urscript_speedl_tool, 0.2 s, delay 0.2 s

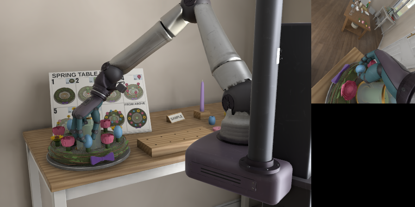R -231 370 1076, 0 100 0, -78 0 -62, 23, tips 15 27 124, 25 64 125, 6 66 125, -10 43 56, -22 42 51. Base. Camera 1273, 0 23 97, 100 1 0

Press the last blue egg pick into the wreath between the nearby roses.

speedl(in_tool([0.000, 0.001, -0.093, 0.00, 0.00, 0.00]), a=5)
rq_move(100)
set_thumb([0.000, -0.101, -0.005])
set_index([-0.004, 0.098, 0.000])
set_middle([-0.001, 0.089, 0.000])
set_ring([0.001, -0.016, 0.016])
set_little([-0.002, -0.005, 0.020])
set_base([0.000, 0.000, 0.00])
